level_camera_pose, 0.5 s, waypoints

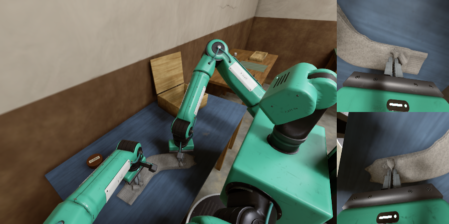R 53 654 472, 1 100 -1, -100 1 -5, 4. L -146 655 360, 0 100 1, -49 1 -87, 4. Base. Camera 1473, -1 61 80, 100 1 0
R513663368501600499400501495004 L464664340500600501451501413004 B500500500

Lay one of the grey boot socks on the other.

R517664368501600499400501495019 L461665336501600501451501413015
